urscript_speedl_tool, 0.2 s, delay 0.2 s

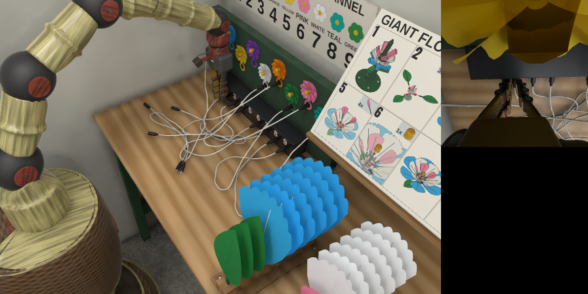R -29 881 1144, 1 100 0, 55 -1 -84, 11. Camera 919, -3 71 71, 100 4 0

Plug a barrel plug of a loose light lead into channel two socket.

speedl(in_tool([0.015, 0.001, -0.001, 0.00, 0.00, 0.00]), a=5)
rq_move(254)
